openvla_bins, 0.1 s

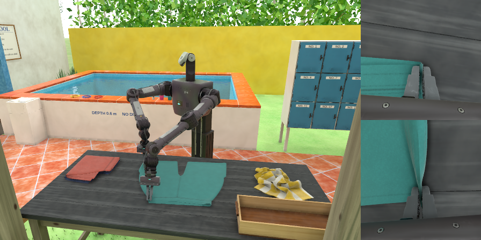R -258 300 1796, 1 94 33, -100 -2 9, 4. L -177 446 1375, -4 99 -14, -100 -3 8, 5. Base. Camera 898, -1 -94 -34

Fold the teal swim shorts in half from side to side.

128 128 128 128 128 128 14 128 128 128 128 128 128 0 128 128 128
